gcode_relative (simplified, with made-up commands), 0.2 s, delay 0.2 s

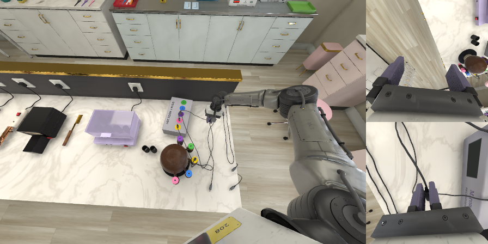R 470 -346 96, -20 32 -93, 54 83 16, 13. L 300 470 480, 0 0 -100, 42 -91 0, 94. Base. Head -26 64. Camera 216 -27 820, 40 -19 -90, -44 -90 0

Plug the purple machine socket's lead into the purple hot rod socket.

T1 G91 G1 X-7.8 Y37.8 Z27.1 A9.0 B8.8 C-5.5 S0.0
